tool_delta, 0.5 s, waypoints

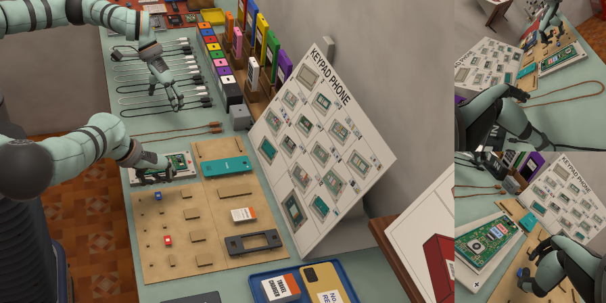R -128 886 867, 3 100 1, 98 -3 20, 8, tips 15 25 91, 15 55 92, 5 36 62. L -137 852 1144, 0 100 0, -75 0 66, 81, tips 13 10 103, 18 -89 104, 3 -90 105. Base. Camera 922, 2 67 74, 100 -4 0

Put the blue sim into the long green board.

R482500506501500499501t500499500i500500500m500500500 L499500501500500500500 B500500500
